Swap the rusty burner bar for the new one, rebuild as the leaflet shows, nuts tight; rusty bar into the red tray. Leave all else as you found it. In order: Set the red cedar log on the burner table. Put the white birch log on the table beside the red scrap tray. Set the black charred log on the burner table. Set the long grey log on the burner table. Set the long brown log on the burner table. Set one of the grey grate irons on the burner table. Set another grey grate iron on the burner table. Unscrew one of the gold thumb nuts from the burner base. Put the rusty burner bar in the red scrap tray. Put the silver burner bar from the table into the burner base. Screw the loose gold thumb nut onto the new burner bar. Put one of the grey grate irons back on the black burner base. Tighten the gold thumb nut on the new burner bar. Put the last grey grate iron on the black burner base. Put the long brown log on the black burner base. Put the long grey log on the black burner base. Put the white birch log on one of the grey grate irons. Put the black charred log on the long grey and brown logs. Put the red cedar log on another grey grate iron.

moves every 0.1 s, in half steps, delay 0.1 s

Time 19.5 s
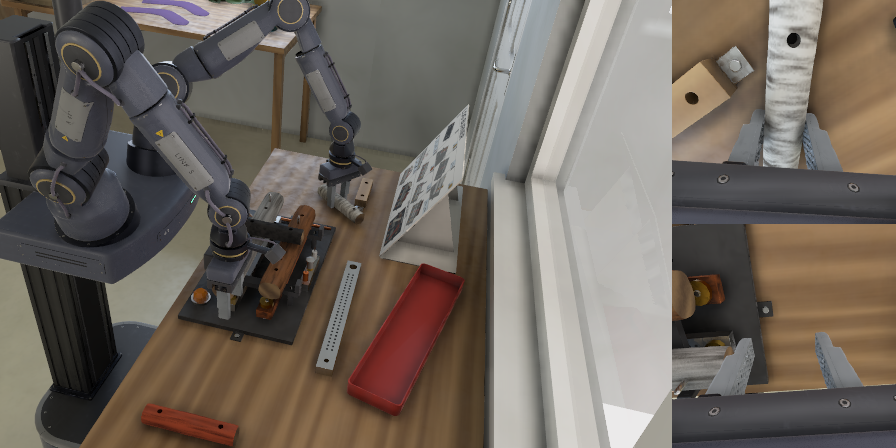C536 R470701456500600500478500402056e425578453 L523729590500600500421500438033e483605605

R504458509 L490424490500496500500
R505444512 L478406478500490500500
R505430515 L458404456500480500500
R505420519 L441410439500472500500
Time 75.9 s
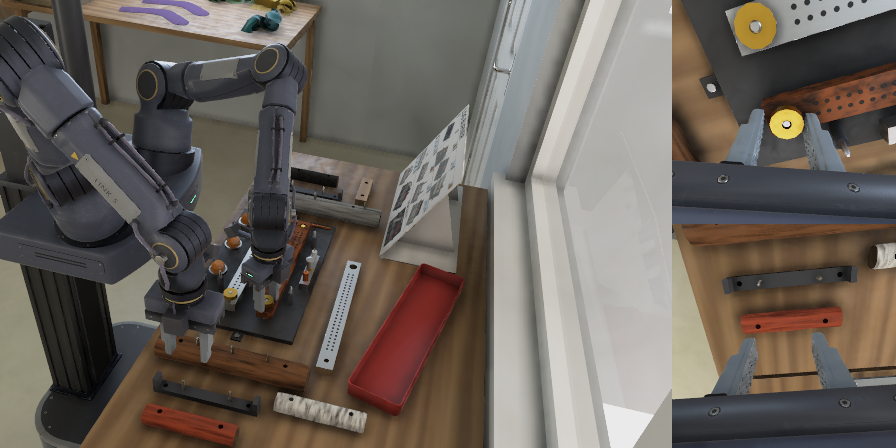C536 R458691414500600500598500478049e403580437 L485719477500600500557500582036e483618543

hold
hold
L496498500500474500500
L496498500500430500500
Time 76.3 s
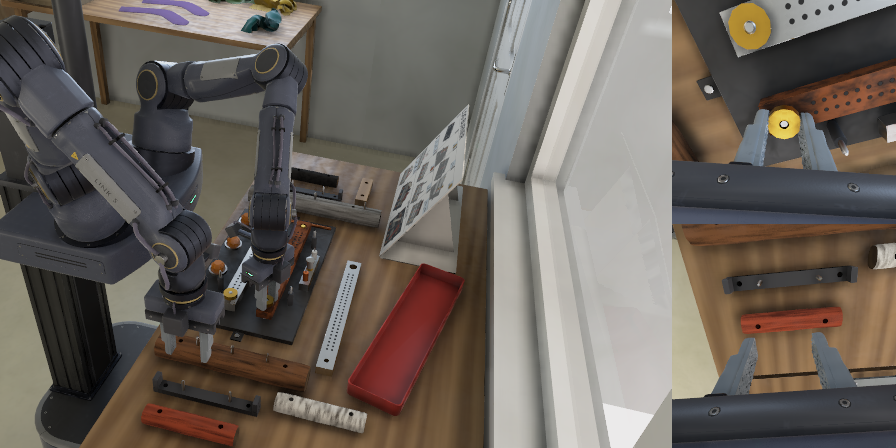C536 R458691414500600500598500478049e403580437 L485719478500600500557500582027e483618543

L496498500498394499500
L496498500498378499500
L495498497499378502500
L495498497499376502500
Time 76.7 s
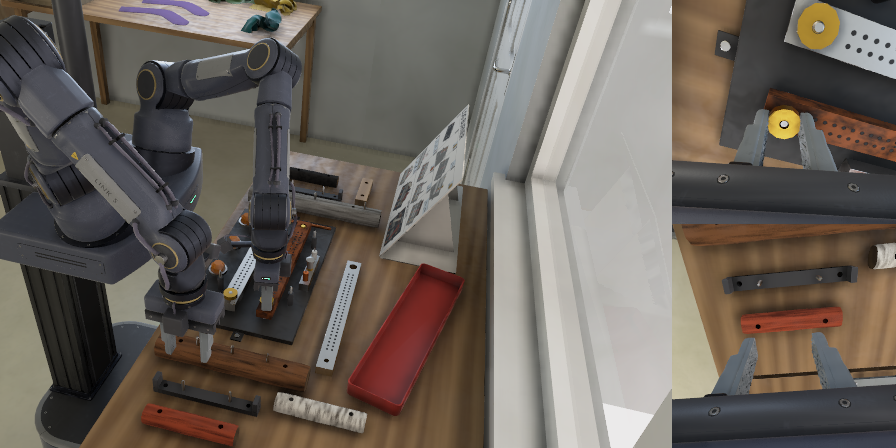C536 R458691414500600500598500478049e403580437 L485719478500600500489500599027e479615541

L495498497498378499500
L495498497498378499500e477484480
L496498495498376499500
L496498495497378501500
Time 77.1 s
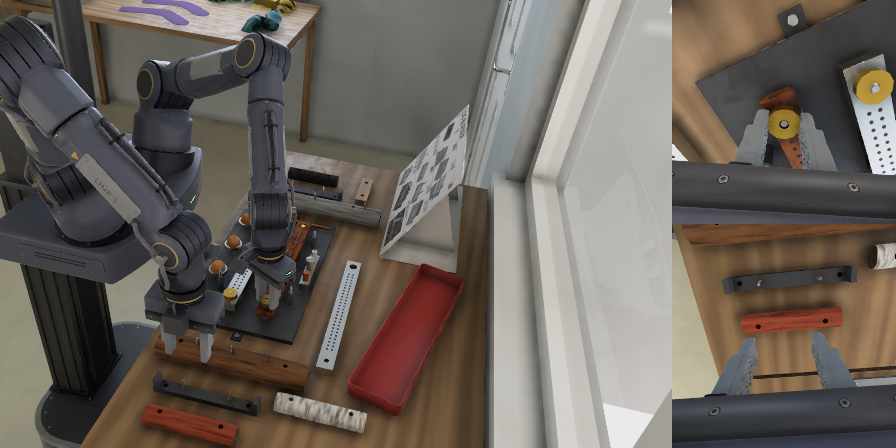C536 R458690414500600500598500478049e403580437 L485719478500600501418500558027e474611537

L496498495498378499500
L496498495498378499500
L499498495498378499500
L499498495498380499500
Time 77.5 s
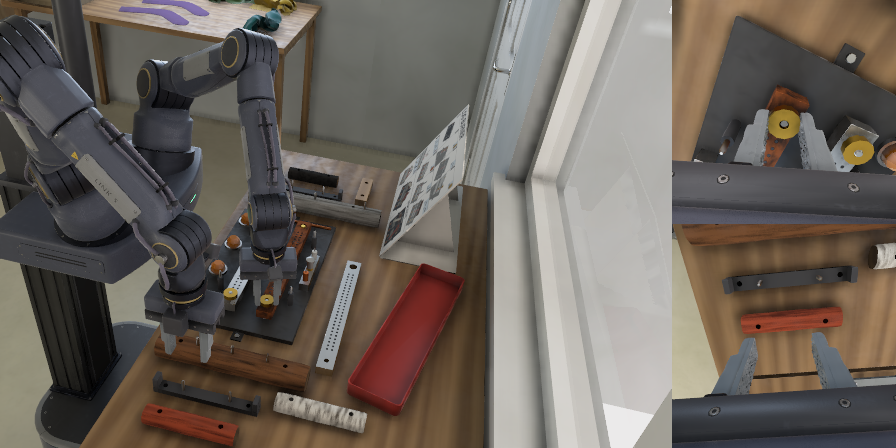C536 R458691414500600500598500478049e404580437 L485719478500600501403500477027e468607533

L499498495498378499500
L499498495498376499500
L500498496499376497500
L500498496499378497500
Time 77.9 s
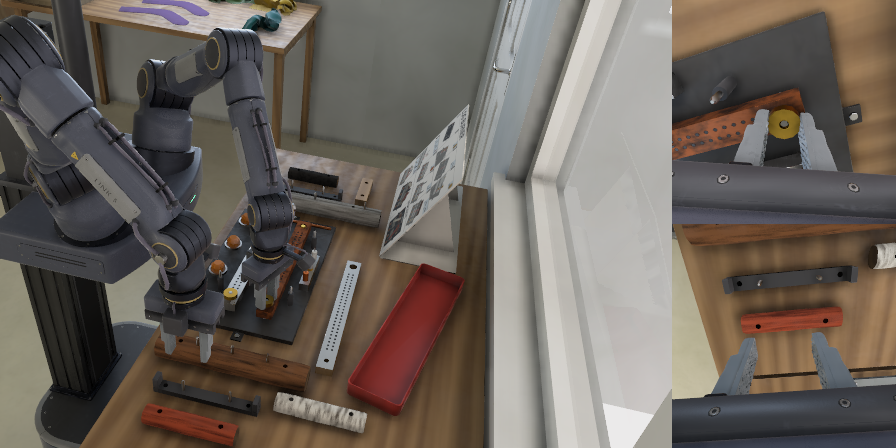C536 R458691414500600500598500478049e404580437 L485719478499600501452500412027e462605528

L500498496499378497500
L499498497499378497500
L501498498499376497500
L501498498499376497500
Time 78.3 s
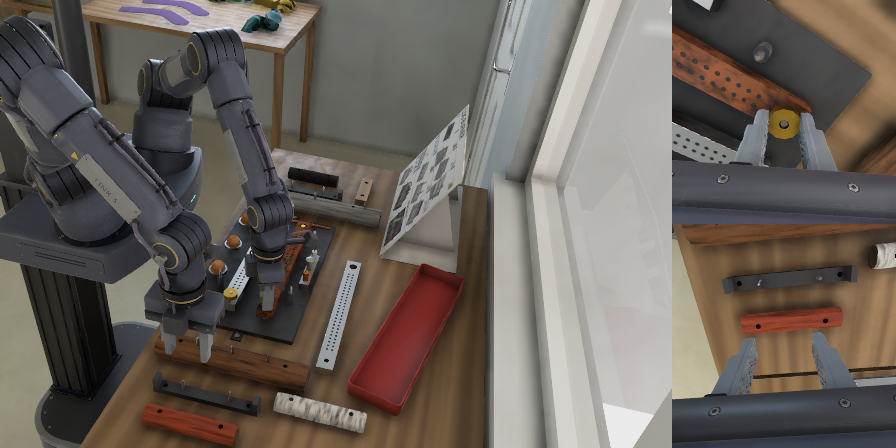C536 R458691414500600500598500478049e404580437 L485719478499600500534500406027e454604522

L501498498499380497500
L500498500501378498500
L500498500501378498500
L498498499501376498500
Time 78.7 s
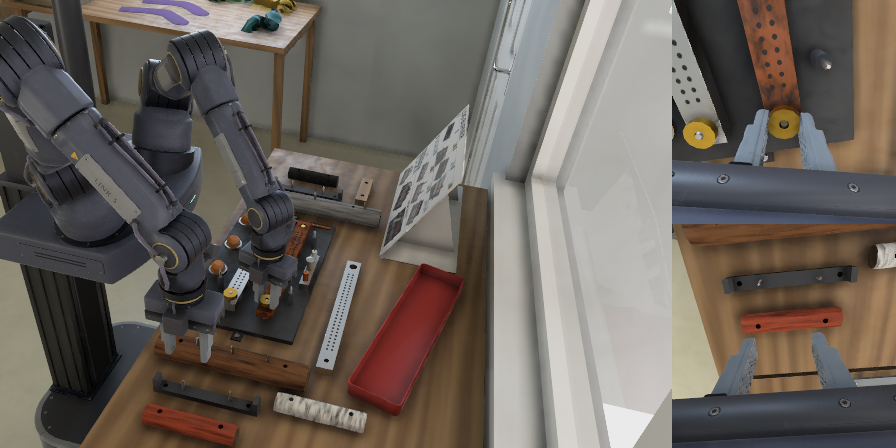C536 R458691414500600500598500478049e404580437 L485719477499600500593501464027e446605517

L498498499498404499500
L498498499498450499500
hold
hold
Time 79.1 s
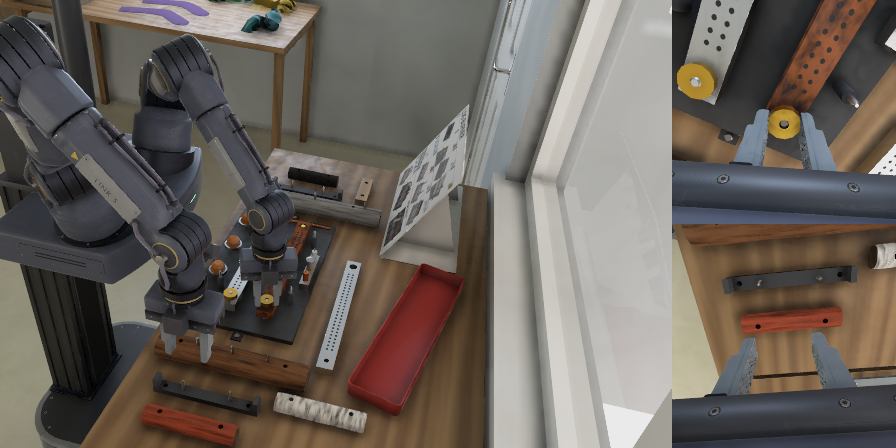C536 R458691414500600500598500478049e404580437 L485719477500600500599500517027e440607513

L497498501500500500510
L497498501500500500509
hold
hold
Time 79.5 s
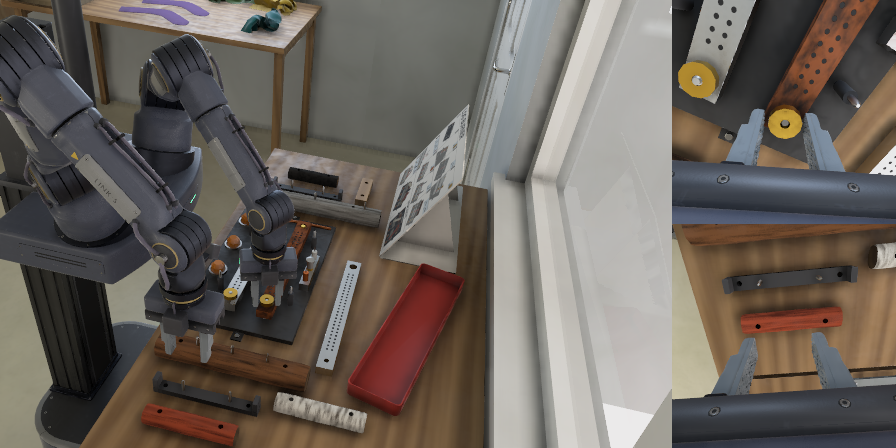C536 R458691414500600500598500478049e403580437 L485719477499600500598500517037e440607513

L501498503498508499500
L501500503498548499500
L499500502500594500500
L499498502500618500500
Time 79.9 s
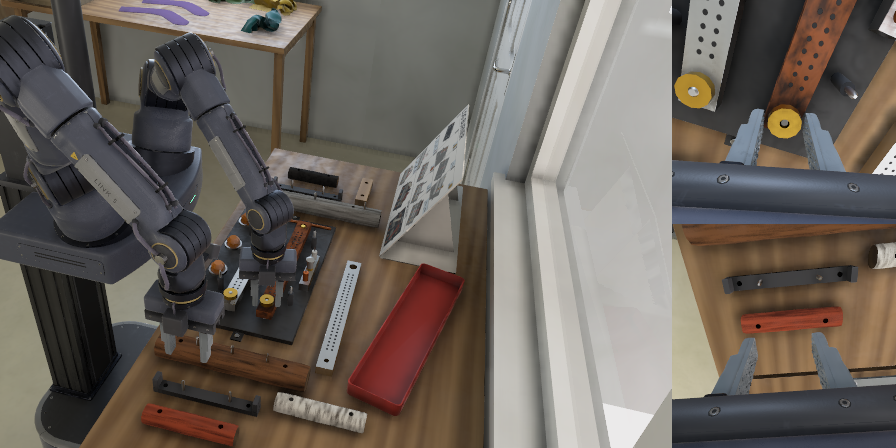C536 R458691414500600500598500478049e403580437 L485719477500600500600500495036e441607514

L499498502500622500500
L499498502500624500500
L499498502500624500500
L499498502498622499500
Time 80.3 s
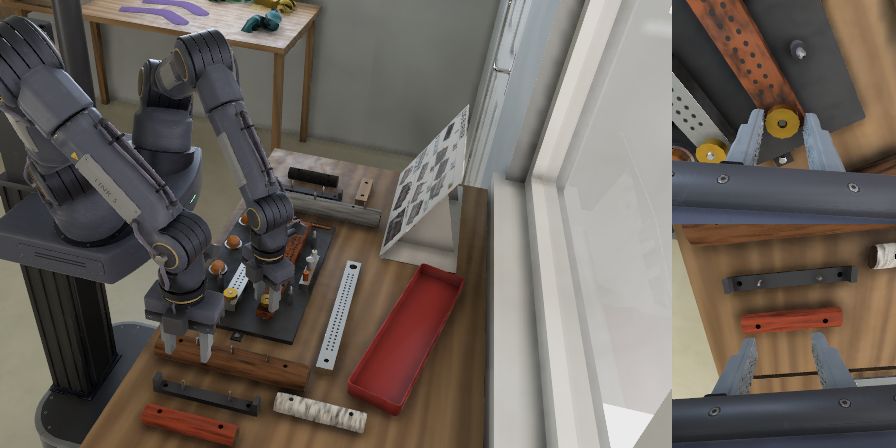C536 R458691414500600500598500478049e403580437 L485719477500600500561500421036e449605519

L498498503498624499500
L498498503500624500500
L498500503500622500500
L499498502500624500500
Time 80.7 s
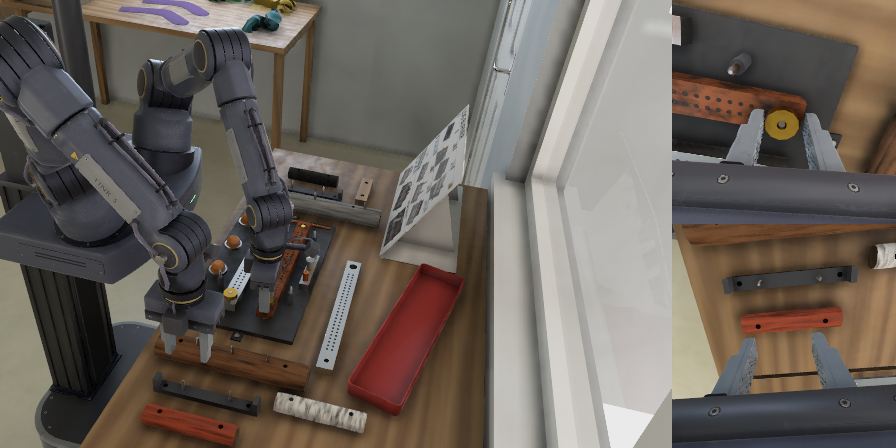C536 R458691414500600500598500478049e403580437 L485719477500600500478500402036e456604524

L499498502500622500500
L499498502500622500500
L499498502500624500500
L499498502500622500500
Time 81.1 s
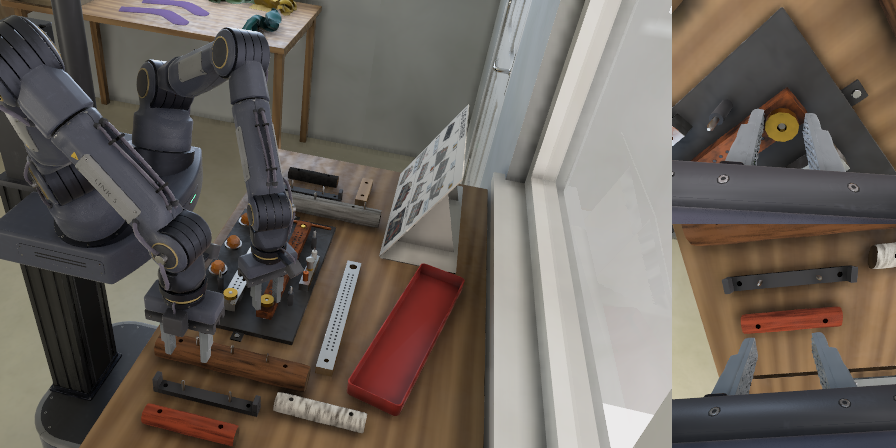C536 R458691414500600500598500478049e403580437 L485719477500600500412500453036e464606530

L499500502500624500500
L498500503500622500500
L499498502498614499464
L498498503498576499500
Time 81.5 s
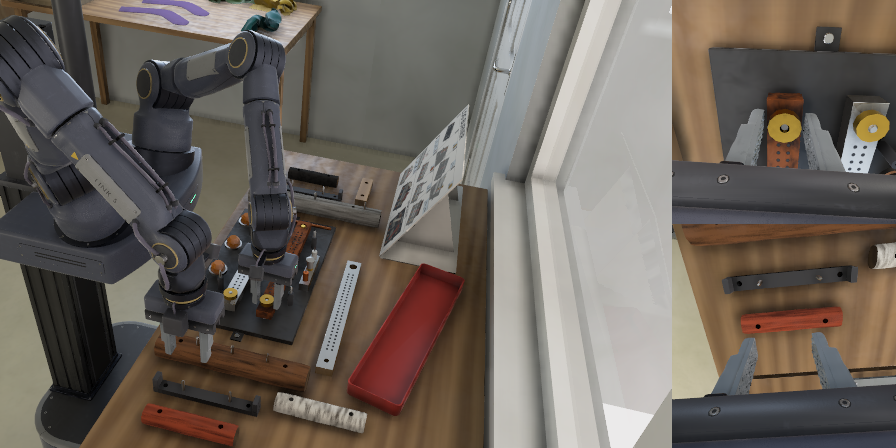C536 R458691414500600500598500478049e403580437 L485719477500600500407500538036e471609535

L499498502500530500500
hold
L500498500
hold
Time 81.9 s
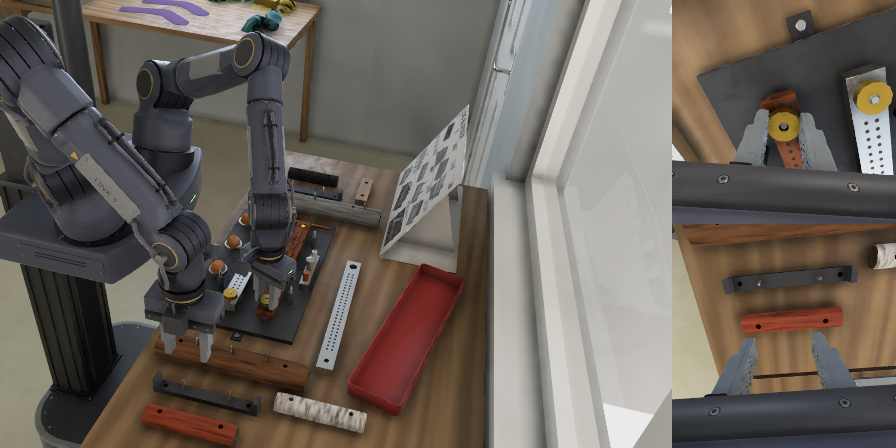C536 R458690414500600500598500478049e403580437 L485719477500600500419500558027e474610537

L500498500498490499500
L500498500498452499500
L500498500500410500500
L500498500500386500500
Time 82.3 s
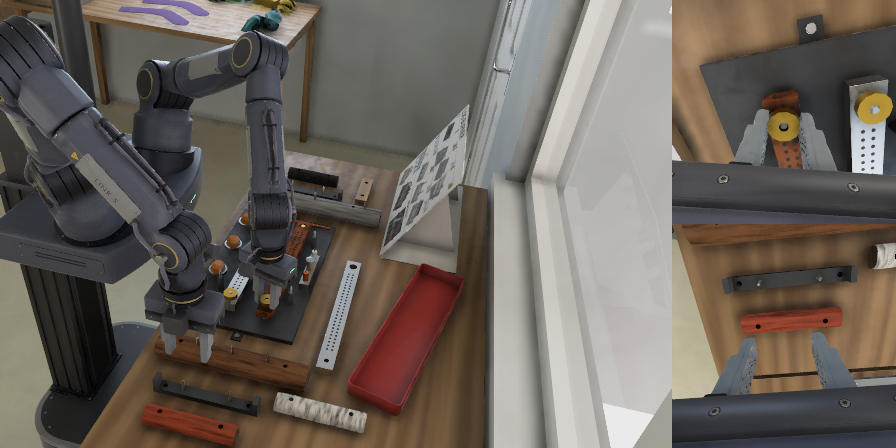C536 R458691414500600500598500478049e404580437 L485719477500600500408500539027e473610536

L498498499500382500500
L497498501500382500500
L497496501500382500500
L497496501500382500500
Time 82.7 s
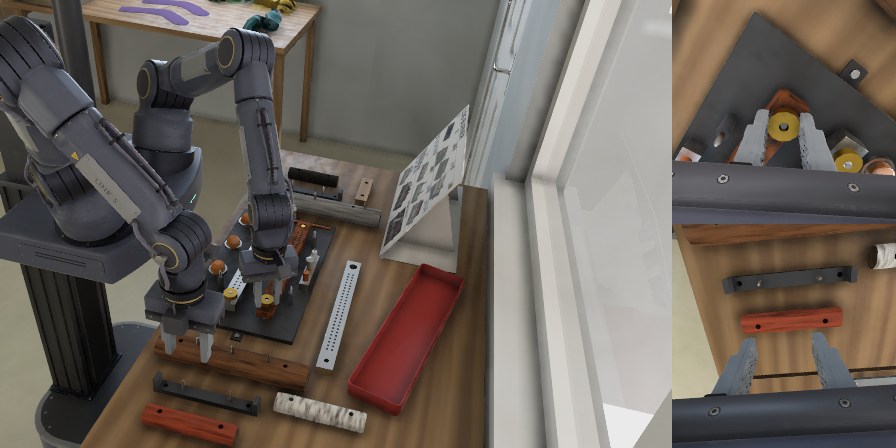C536 R458691414500600500598500478049e404580437 L485719477500600500409500459027e467606531

L497496501500380500500
L496496500500380500500
L496496500500380500500
L496494500500380500500
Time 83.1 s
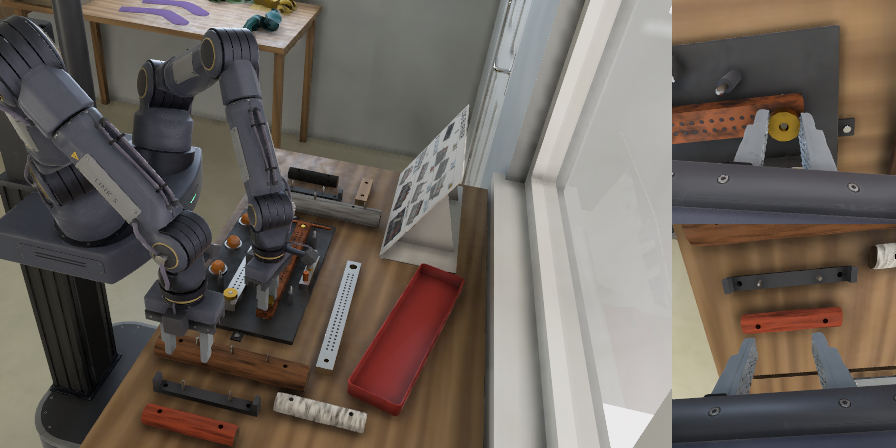C536 R458691414500600500598500478049e403580437 L485719478500600500469500405027e459604527

L497494498500384500500
L495494497500382500500
L495494497500382500500
L495494497500382500500
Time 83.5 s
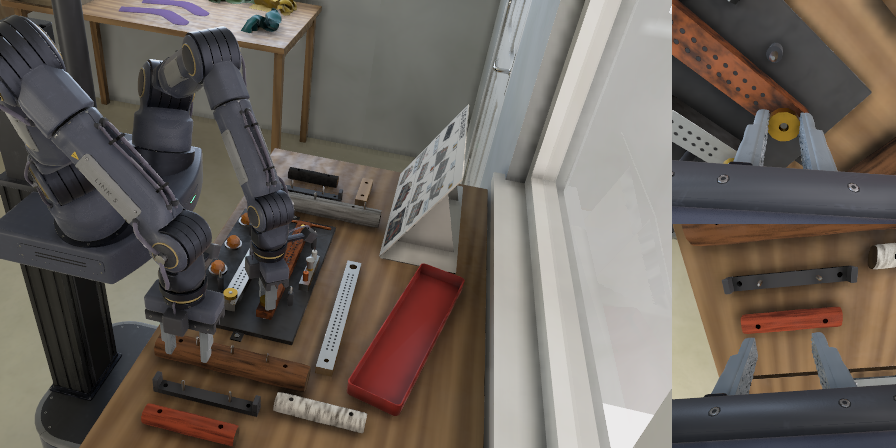C536 R458691415500600500598500478049e403580437 L485719478500600500550500413027e452604521

L496494495500382500500
L496494495500382500500
L498496496498392499500
L498496496497428498500
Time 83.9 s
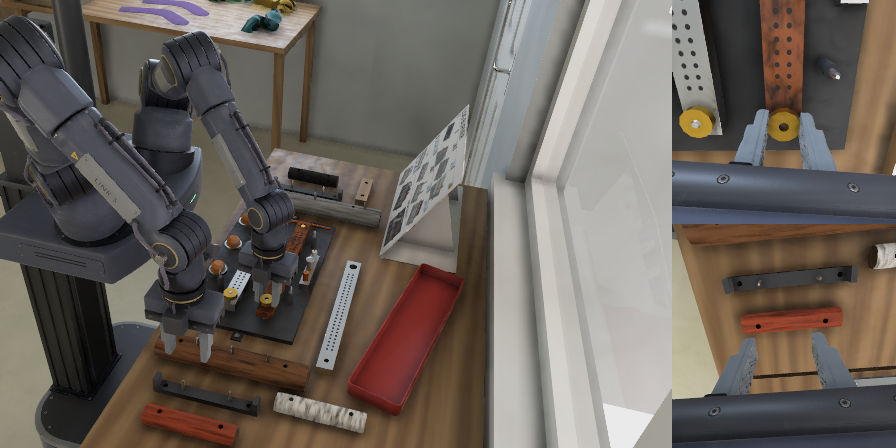C536 R458691414500600500598500478049e403580437 L485719478500600501598500478027e444606516

hold
L498496496497496501500
hold
hold
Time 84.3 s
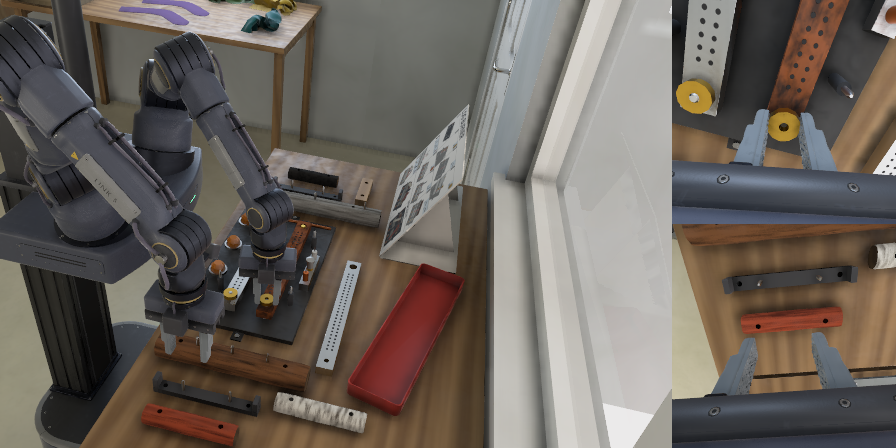C536 R458691414500600500598500478049e404580437 L485719478500600501600500500027e441606514

L498472496
R500498504 L497448501
R505502524 L502426524498512499500
R515508550 L506424563500526500500
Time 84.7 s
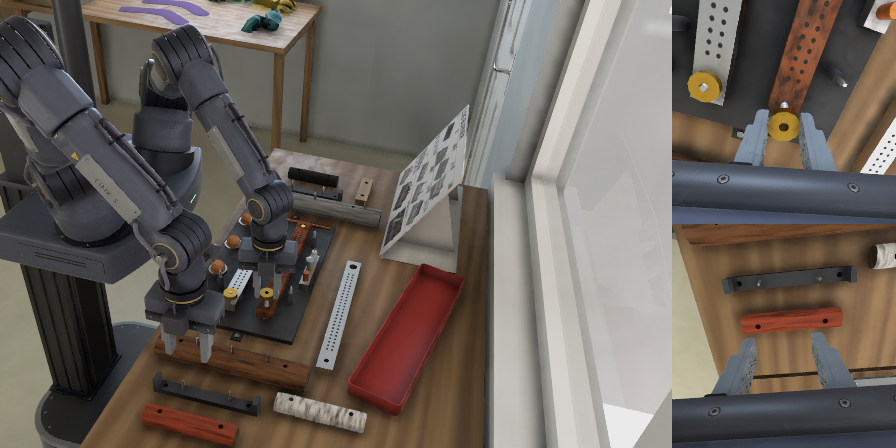C536 R458691415500600500598500478049e404580437 L485712478500600500600500499027e440603516

R528514585 L512440601500542500500
R538518611 L516466626500552500500
R543520623 L517482636502556501500
R543522626 L516484638502558501500
